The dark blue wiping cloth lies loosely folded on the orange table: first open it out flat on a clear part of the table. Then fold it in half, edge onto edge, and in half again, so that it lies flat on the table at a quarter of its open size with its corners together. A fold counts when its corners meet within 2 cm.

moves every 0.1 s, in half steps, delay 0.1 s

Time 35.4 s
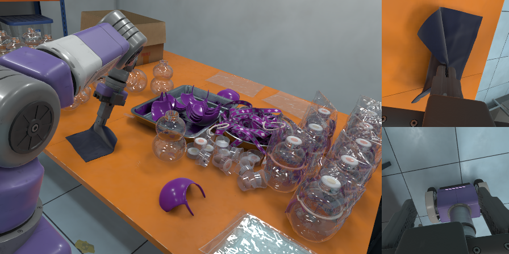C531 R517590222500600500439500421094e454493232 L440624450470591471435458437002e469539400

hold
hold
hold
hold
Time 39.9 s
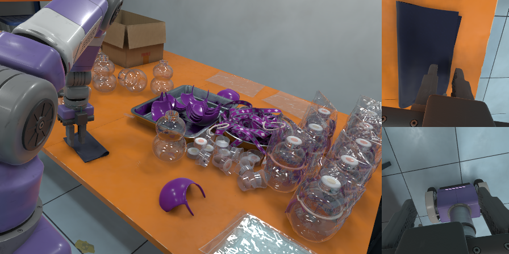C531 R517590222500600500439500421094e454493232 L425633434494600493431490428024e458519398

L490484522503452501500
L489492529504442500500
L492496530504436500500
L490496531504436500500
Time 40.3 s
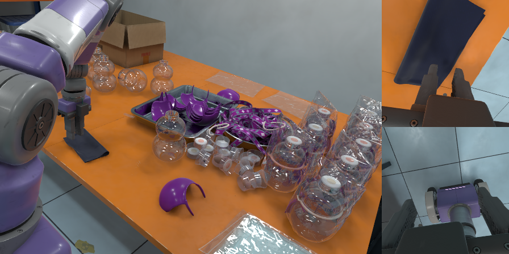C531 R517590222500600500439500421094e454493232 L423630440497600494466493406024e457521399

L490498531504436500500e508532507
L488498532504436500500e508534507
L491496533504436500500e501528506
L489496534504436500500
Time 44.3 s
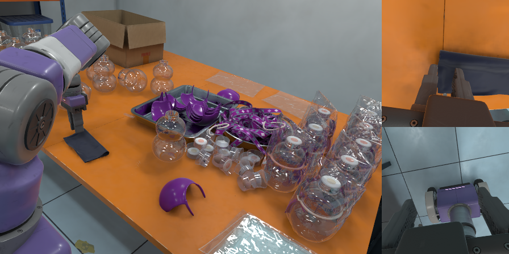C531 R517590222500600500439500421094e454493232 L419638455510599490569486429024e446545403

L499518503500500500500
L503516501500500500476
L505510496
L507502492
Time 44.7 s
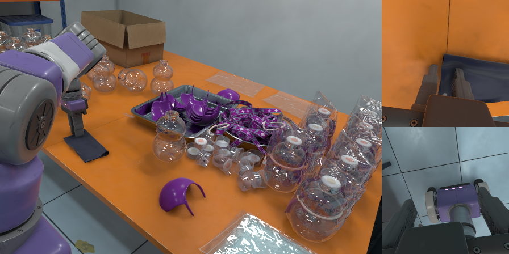C531 R517590222500600500439500421094e454493232 L419640455510599490569486429015e445548403

L511502490
L509502491
L506502493
hold
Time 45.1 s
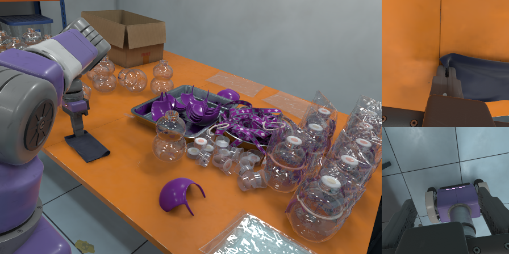C531 R517590222500600500439500421094e454493232 L421640453510599490569486429003e448545403

hold
hold
L500486500504500505500
L502468499511500510500e544456499
L506446493513500514500
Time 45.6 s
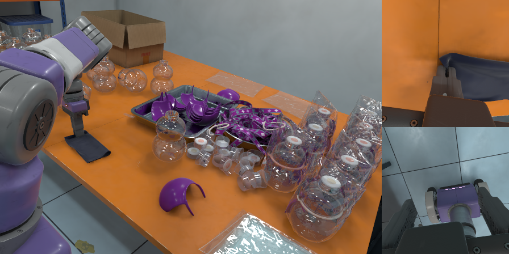C531 R517590222500600500439500421094e454493232 L421637453507600495569492428003e453540402

L513432485512500512500
L523432474508500507500
L532442461
L542456454
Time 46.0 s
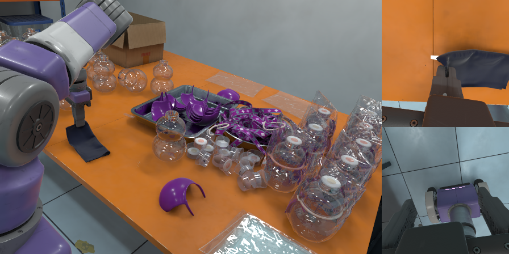C531 R517590222500600500439500421094e454493232 L425624449501600501570500428003e464522398

L545468450
L534480460
L523488474
L512496488
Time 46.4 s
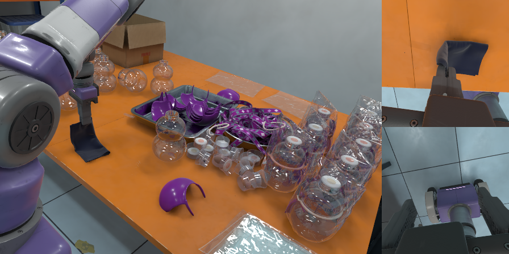C531 R517590222500600500439500421094e454493232 L433618439501600501570500428003e471513393

hold
hold
hold
L506508495504498505500
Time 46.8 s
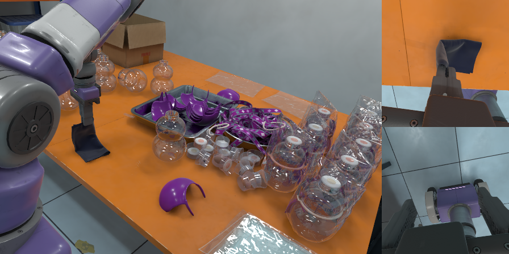C531 R517590222500600500439500421094e454493232 L434618438500600501570500428003e471512393

L516518488509494509500
L528530480511492515500
L532542474515492517500
L532546474517492518500
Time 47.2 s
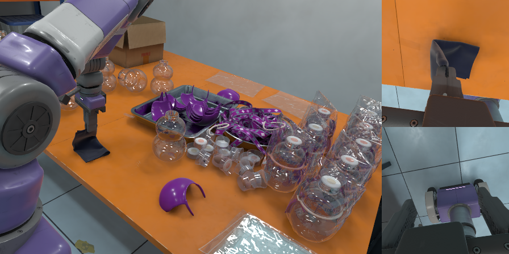C531 R517590222500600500439500421094e454493232 L439624434491599509573513432003e478512390

L528544476517490517500
L524540480512492512500
L521534484508496507500
L516528488504496505500
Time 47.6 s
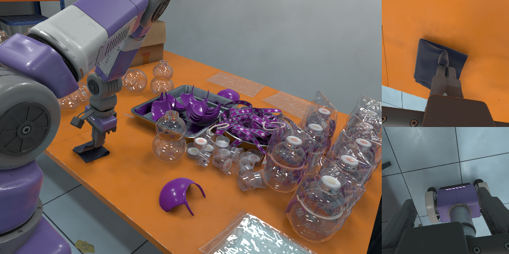C531 R517590222500600500439500421094e454493232 L445634429480597517574526438003e482513388

L510522489504496503513e508512503
L507512492e505508502
Le502500499
L502500499
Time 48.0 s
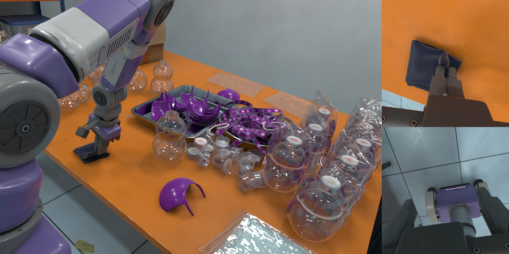C531 R517590222500600500439500421094e454493232 L446636428479596518575527440016e483515389

hold
hold
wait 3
L505486496
L507470492500500500540
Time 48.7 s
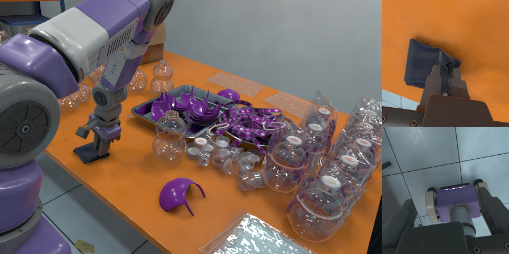C531 R517590222500600500439500421094e454493232 L447635428479596518575527440016e484514388

L502456490496500497540
L490448487493500494540
L465444487489500485540
L447442490484500479540
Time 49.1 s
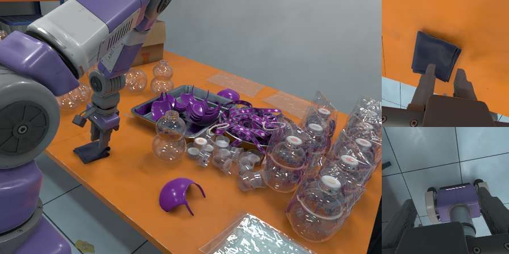C531 R518590222500600500439500421094e454493232 L444624425485598514576520438045e482505384

L438444491482500480540
L446452492483500482538
L462466494487500486500
L477478498494500492500
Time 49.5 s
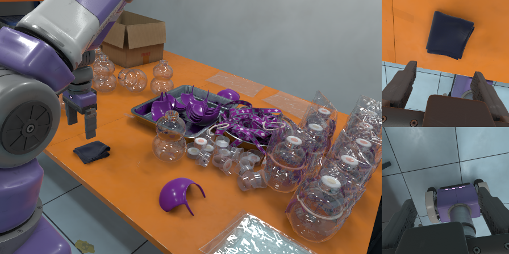C531 R517590222500600500439500421094e454493232 L433613423499600502578502437094e473502386

L490490498498500496500
L497498499
hold
hold
L509500491
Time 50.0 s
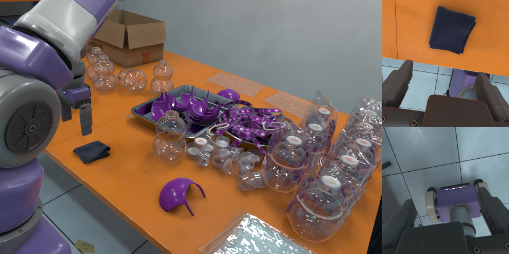C531 R517590222500600500439500421094e454493232 L431612423500600501578500437094e472502387

L522500481
L540500468
L552500456
L555500452
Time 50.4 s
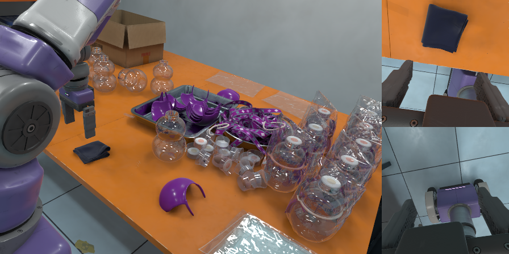C531 R517590222500600500439500421094e454493232 L439612416500600501578501437094e475497382

L551500454
L539500464
L523500478
L511500490
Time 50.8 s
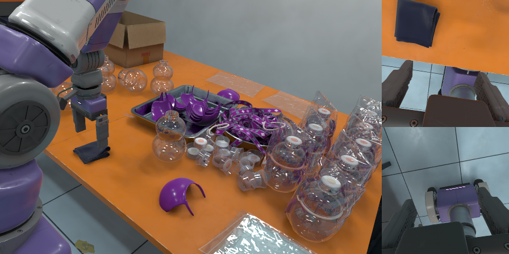C531 R517590222500600500439500421094e454493232 L448612409500600501578501437094e478492377

hold
hold
hold
hold
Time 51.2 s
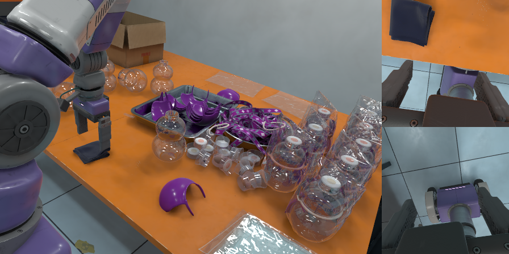C531 R517590222500600500439500421094e454493232 L448612408500600501578500437094e478492376

hold
hold
hold
hold
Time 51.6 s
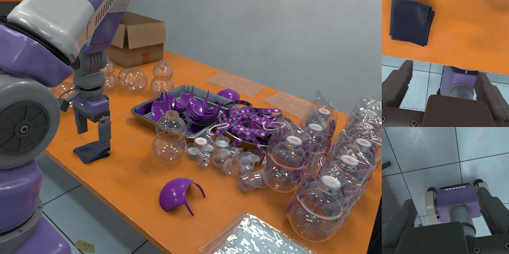C531 R517590222500600500439500421094e454493232 L448612408500600501578500437094e478492376

hold
hold
hold
hold
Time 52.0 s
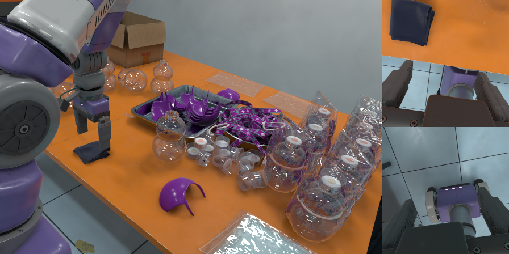C531 R517590222500600500439500421094e454493232 L448612408500600501578500437094e478492376

done
